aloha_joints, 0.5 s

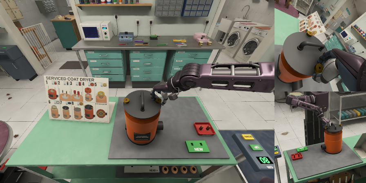R joints 122 54 -126 118 85 -40 28, 480 -135 281, 0 -1 -100, 78 62 -1, 34, tips 12 16 104, 20 62 105, 5 63 105, -8 33 55, -18 33 49. Torso joints 744. Base. Camera 134 -9 652, 75 -6 -66, -8 -100 0
[2.127, 0.936, -2.191, 2.057, 1.489, -0.706, 0.484, 0.43, 0.012, 0.016, 0.104, 0.020, 0.062, 0.105, 0.005, 0.063, 0.105, -0.008, 0.033, 0.055, -0.018, 0.033, 0.049, 0.744, 0.000, 0.000, 0.000]

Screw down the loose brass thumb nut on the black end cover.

[1.699, 0.864, -1.681, 1.591, 2.213, -1.217, -1.088, 0.24, 0.012, 0.023, 0.104, 0.020, 0.054, 0.105, 0.005, 0.055, 0.105, -0.008, 0.033, 0.055, -0.018, 0.033, 0.051, 0.745, 0.000, 0.000, 0.000]
